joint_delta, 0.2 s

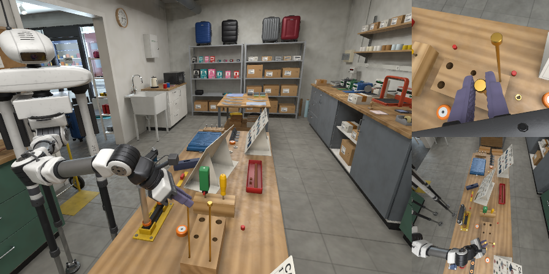R joints 11 90 -74 57 -77 64 -32, 911 344 286, 18 67 -72, 97 -26 0, 15. Torso joints 683. Base. Camera 1398 120 685, -80 48 -35, 53 85 -3

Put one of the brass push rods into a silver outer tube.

R502508504500504508502485
